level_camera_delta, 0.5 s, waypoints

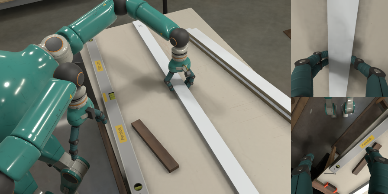R -227 712 581, 0 100 0, 43 0 90, 126, tips 0 -75 146, 12 74 147, -12 74 147. L 74 867 954, 0 100 0, -95 0 -32, 51, tips 0 35 146, 12 -33 147, -12 -33 147. Camera 886, -5 69 72, 100 8 0

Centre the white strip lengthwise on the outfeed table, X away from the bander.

L500489500500500500483t500473491i500521495m500521495
